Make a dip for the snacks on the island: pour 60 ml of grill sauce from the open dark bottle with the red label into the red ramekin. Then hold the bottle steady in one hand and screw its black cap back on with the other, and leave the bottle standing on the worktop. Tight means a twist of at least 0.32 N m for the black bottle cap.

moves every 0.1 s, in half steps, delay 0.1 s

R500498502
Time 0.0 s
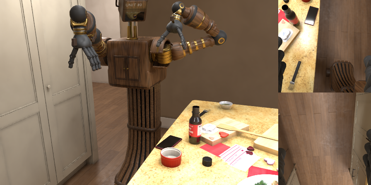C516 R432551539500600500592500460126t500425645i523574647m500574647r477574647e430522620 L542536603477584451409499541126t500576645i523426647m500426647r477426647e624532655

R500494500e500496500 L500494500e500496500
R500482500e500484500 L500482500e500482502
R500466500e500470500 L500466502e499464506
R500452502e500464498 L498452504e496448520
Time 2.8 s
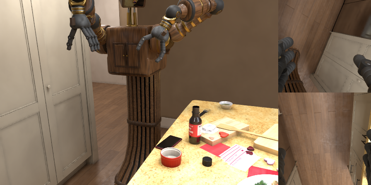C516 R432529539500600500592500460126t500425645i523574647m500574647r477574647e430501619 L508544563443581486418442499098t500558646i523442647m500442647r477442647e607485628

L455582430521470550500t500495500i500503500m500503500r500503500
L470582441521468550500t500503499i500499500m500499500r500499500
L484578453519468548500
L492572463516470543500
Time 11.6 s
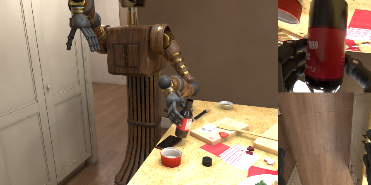C516 R432529539500600500592500460126t500425645i523574647m500574647r477574647e430499620 L547611517529558424587517546052t500536645i523467646m500466647r477469646e579608627

L419464451512514539500
L419480451512514543500
L423498455514512545500
L430512458516510545500
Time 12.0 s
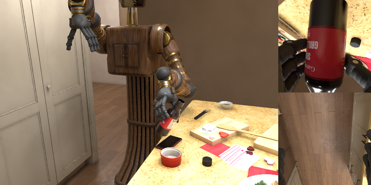C516 R432529539500600500592500460126t500425645i523574647m500574647r477574647e430499620 L529606506503569428583538540052t500536645i523467646m500466647r477469646e569606612

L434524464516508545500
L439530468516506545500
L443534473516502545500
L450534479516500545500
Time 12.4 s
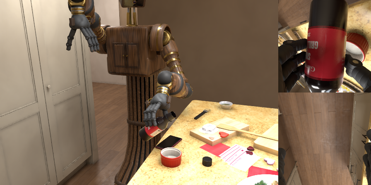C516 R432529538500600500592500460126t500425645i523574647m500574647r477574647e430499620 L514612497475574438569558542052t500536645i523467646m500466647r477469646e562604605

L462530485514500537500
R498498504 L471528487511498529500
L479522492508498521500
Re500504498 L488516497505500512500
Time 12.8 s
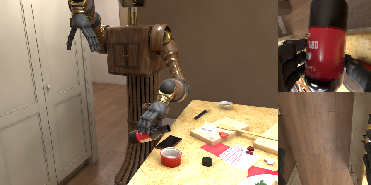C516 R432529539500600500592500460126t500425645i523574647m500574647r477574647e431499620 L506619493457571444553570549052t500536645i523467646m500466647r477469646e559603603

L496508500503500506500
hold
hold
L504496504
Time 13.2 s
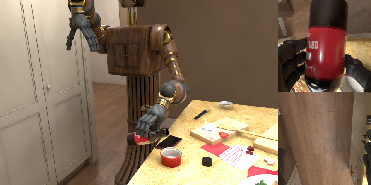C516 R432529539500600500592500460126t500425645i523574647m500574647r477574647e430499620 L504621493455570445550571550052t500536645i523467646m500466647r477469646e558604602

hold
hold
hold
hold
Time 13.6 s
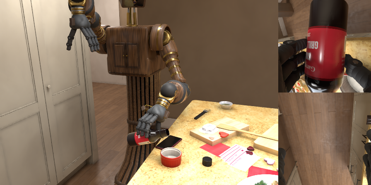C516 R432529539500600500592500460126t500425645i523574647m500574647r477574647e431499620 L505621493455570445550571550052t500536645i523467646m500466647r477469646e559604603

R500498502 L503494506
L503494508
L503494506
L502496504
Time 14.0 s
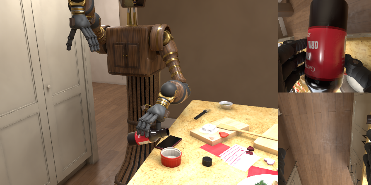C516 R432529539500600500592500460126t500425645i523574647m500574647r477574647e430500620 L505620494455570445550571550052t500536645i523467646m500466647r477469646e559604603

hold
hold
L502502504501502512500
L504508504500502524500
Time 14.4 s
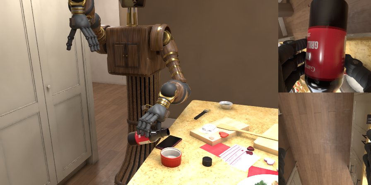C516 R432529539500600500592500460126t500425645i523574647m500574647r477574647e430500619 L505620494454570445549571550052t500536645i523467646m500466647r477469646e560604603

L506514503501502528500
L504512504500502524500
L502506502499502514500
L500498504499500506500
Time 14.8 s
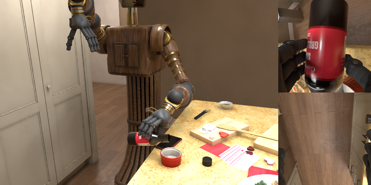C516 R432529539500600500591500460126t500425645i523574647m500574647r477574647e430501619 L505624494441561447537579549052t500536645i523467646m500466647r477469646e565604606

R498498504
R500500502
hold
hold
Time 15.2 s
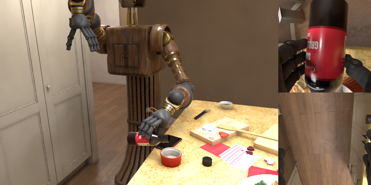C516 R431529539500600500592500460126t500425645i523574647m500574647r477574647e430501620 L505624494441560446536580549052t500536645i523467646m500466647r477469646e566604606

hold
R500498504
hold
R498498502 L498498502500500502500
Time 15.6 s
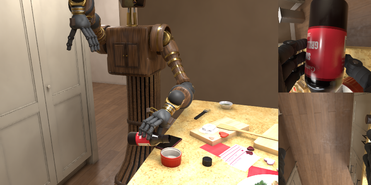C516 R432529539500600500592500460126t500425645i523574647m500574647r477574647e430501619 L506624494441560446536580549052t500536645i523467646m500466647r477469646e566604606

L500502502501502508500
L502506502501502514500
L504498502500500518500
L502490502500500516500
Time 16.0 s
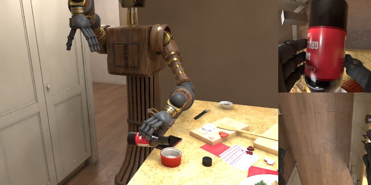C516 R432529539500600500592500460126t500425645i523574647m500574647r477574647e430501619 L505625494436556447531582549052t500536645i523467646m500466647r477470646e567604607

L502490502
hold
hold
hold
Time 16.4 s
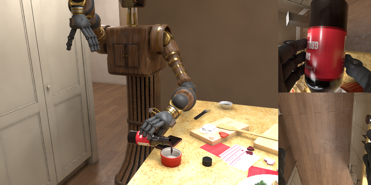C516 R432529539500600500592500460126t500425645i523574647m500574647r477574647e430501619 L506624494433552447526583549052t500536645i523467646m500466647r477470646e568603607

hold
hold
hold
hold
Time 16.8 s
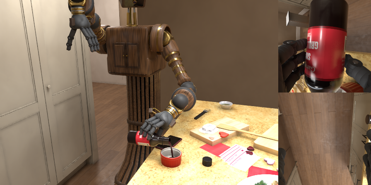C516 R432529539500600500592500460126t500425645i523574647m500574647r477574647e430501619 L506624494433552447526583549052t500536645i523467646m500466647r477470646e568603607

hold
L500496504
hold
Re500490504 L498496502
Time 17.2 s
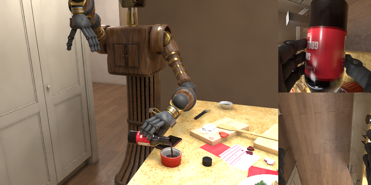C516 R432529539500600500592500460126t500425645i523574647m500574647r477574647e430501619 L506624494433552447526583549052t500536645i523467646m500466647r477470646e569603607

hold
L498496500
L500496502500500502500
L502494502500500504500
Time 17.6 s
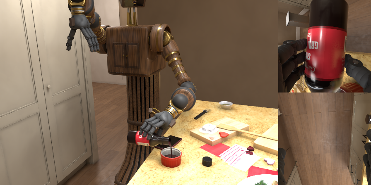C516 R431529538500600500592500460126t500425645i523574647m500574647r477574647e430499620 L505624494433552447526583549052t500536645i523467646m500466647r477470646e568603607

hold
L504496502
hold
hold
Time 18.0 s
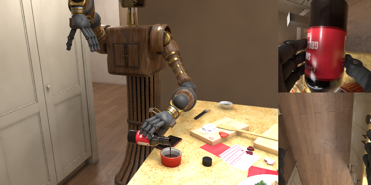C516 R432529539500600500592500460126t500425645i523574647m500574647r477574647e430499620 L506624494433551447525584549052t500536645i523467646m500466647r477470646e569603607

hold
hold
hold
hold
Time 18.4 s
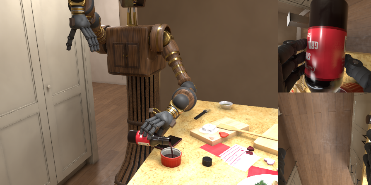C516 R432529539500600500592500460126t500425645i523574647m500574647r477574647e430499620 L506624494433551447525584549052t500536645i523467646m500466647r477470646e569603607

L500496502
hold
hold
hold
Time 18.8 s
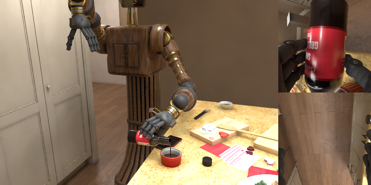C516 R432529539500600500592500460126t500425645i523574647m500574647r477574647e430499620 L506624494433551447525584549052t500536645i523467646m500466647r477470646e569603607

L498502502499500492500
L498504502498498482500
Re500508498 L496494504500498478500
R500498504 L498484504500498478500
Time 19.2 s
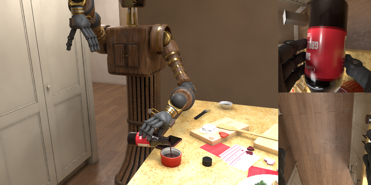C516 R432529539500600500592500460126t500425645i523574647m500574647r477574647e430499620 L505625494438557446532581549052t500536645i523467646m500466647r477470646e567603607

Re500502498 L500482502500500482500
Re502496502 L502486500501500488500
L502492500499498494500
L502496502
